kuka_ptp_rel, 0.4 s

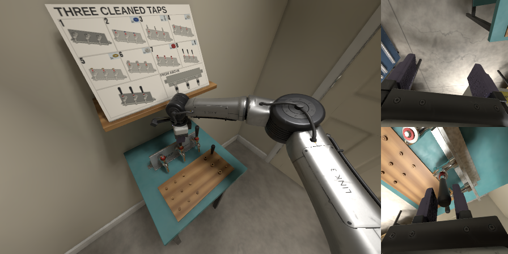R joints 105 22 -109 79 -76 77 148, 618 -105 991, 6 2 -100, 99 -8 6, 30. L joints -6 122 27 121 127 -89 40, 357 353 1175, 0 0 -100, 0 -100 0, 94. Torso joints 351. Base. Head -19 44. Camera 238 -27 1424, 68 -23 -69, -32 -95 0

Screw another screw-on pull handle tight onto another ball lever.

R: PTP_REL {A1 -2.21, A2 0.76, A3 3.74, A4 0.13, A5 -2.71, A6 2.01, A7 -47.16}
